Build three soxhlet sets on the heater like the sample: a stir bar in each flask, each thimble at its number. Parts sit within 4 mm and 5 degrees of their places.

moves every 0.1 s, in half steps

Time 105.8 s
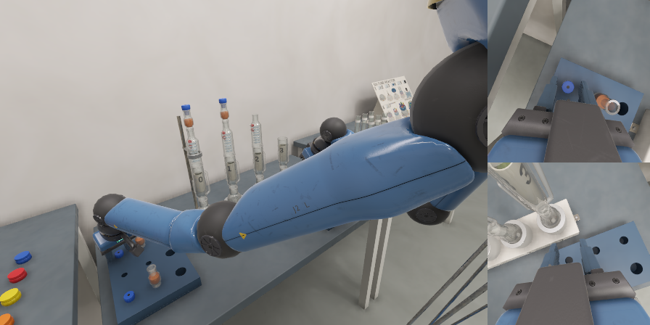C523 R552598453479582553593500537043e617598384 L395622389464587534568500573044e488565335

hold
L502498500500500500469
hold
L500500500
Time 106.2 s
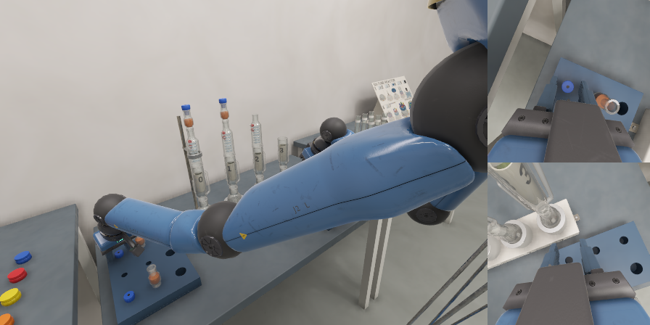C523 R552598453479582553593500537043e617598384 L395622390464587534568500573043e488565335

hold
hold
hold
L500498500
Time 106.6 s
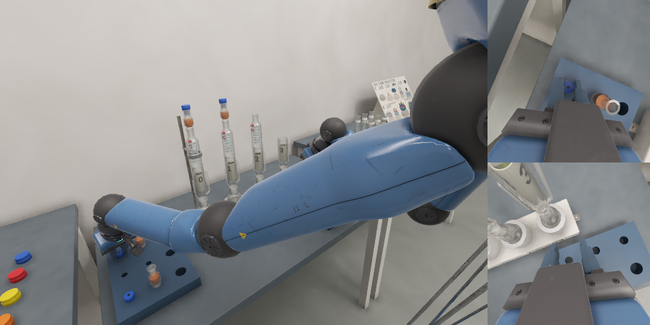C523 R552598453479582553593500537043e617598384 L395622390464587534568500573022e488565335

L500484500
L502468500
L508452505
L515438509
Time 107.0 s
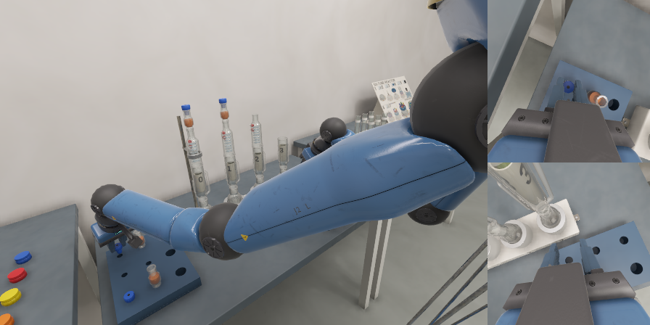C523 R552598453479582553593500537043e617598384 L396614390463587534568500573022e488566335

L529430518
L540432527
L544448529
L542466529
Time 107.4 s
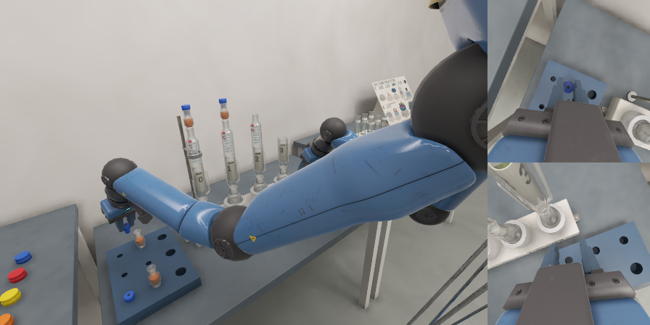C523 R552598453479582553593500537043e617598384 L404601396463587534568500573022e493569337

L533486522
L521502514
L510510507
L502510502
